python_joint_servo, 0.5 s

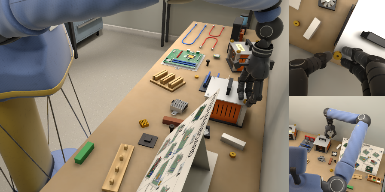R joints 113 32 -122 87 -72 20 56, 873 -255 137, -1 0 -100, 6 100 0, 19, tips 0 -21 176, 15 20 178, -15 20 178. Torso joints 648. Base. Camera 463 -979 662, 4 82 -57, 100 -4 1
arm.servo_j([1.967, 0.552, -2.124, 1.511, -1.261, 0.349, 0.976])
arm.gripper.move(0.019)
arm.move_thumb(0.000, -0.021, 0.176)
arm.move_index(0.015, 0.020, 0.178)
arm.move_middle(-0.015, 0.020, 0.178)
torso.move(0.648)
base.move(0.000, 0.000, 0.000)

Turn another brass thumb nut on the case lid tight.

arm.servo_j([2.039, 0.507, -2.262, 1.526, -1.145, 0.417, 0.021])
